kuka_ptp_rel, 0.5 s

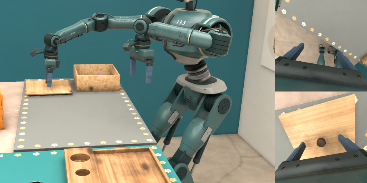R joints 91 28 -112 46 -77 71 -146, 640 -302 835, 10 -2 -99, -30 -95 -1, 110. L joints 98 52 -87 106 -83 97 -125, 443 226 973, 0 -1 -100, -1 -100 1, 110. Torso joints 336. Base. Camera 1330 1578 1412, -52 -80 -30, -85 53 4

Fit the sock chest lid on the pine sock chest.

R: PTP_REL {A1 -0.90, A2 -0.58, A3 0.09, A4 -1.13, A5 0.01, A6 -0.51, A7 -0.48}
R: GRIP(70.0)
